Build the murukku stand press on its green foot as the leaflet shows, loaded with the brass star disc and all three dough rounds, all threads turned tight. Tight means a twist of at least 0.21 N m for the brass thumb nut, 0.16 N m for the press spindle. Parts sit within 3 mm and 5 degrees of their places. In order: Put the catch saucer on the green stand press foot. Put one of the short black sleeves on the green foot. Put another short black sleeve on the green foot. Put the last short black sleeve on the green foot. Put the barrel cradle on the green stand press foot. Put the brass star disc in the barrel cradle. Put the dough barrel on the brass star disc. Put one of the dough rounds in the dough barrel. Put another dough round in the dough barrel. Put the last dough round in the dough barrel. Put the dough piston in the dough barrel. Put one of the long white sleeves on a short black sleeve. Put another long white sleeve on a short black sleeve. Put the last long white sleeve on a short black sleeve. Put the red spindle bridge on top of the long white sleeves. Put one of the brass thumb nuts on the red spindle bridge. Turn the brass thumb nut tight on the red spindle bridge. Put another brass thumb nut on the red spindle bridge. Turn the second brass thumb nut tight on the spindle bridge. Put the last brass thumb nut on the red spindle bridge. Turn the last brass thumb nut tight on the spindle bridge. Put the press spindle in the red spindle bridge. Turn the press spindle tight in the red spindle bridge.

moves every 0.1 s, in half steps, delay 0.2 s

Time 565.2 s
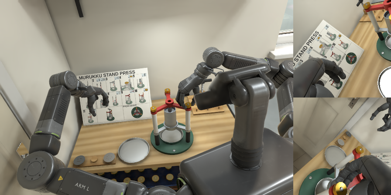C535 R527640424501600500400501501020t514531623i524566625m506566625r490540563l479539557e625613423 L430633422500600500453500412059t515490624i524416625m507416625r490459566l479461560e414614330

R501498498502604501500m500489496r500500497l501501498
R501498498500606500500t502520493r500500497l500500498
R500498500500610500500e432432498
R500498500500616500500r500501498l500500498e412422493
R500498500502618501500e397422487
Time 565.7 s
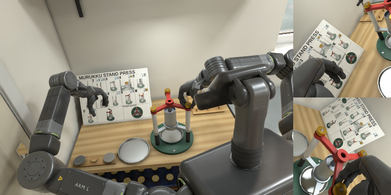C535 R527640424500600499450501587019t515530624i524565625m506564625r490540559l479540553e619598420 L430634422500600500453500412059t515490624i524416625m507416625r490459566l479461560e414614331

R500498500502618501500e391426479
R503498499500616500500r499501499l500501499e392414456
R503498499499616497500t502515495i499494498m500493497e394410438
R504498501500616500500t501504499i500498499m500498499r501500500l500499500e398430439
R504498501500606500500t500499500i500501500m500501500r501499501l500499501
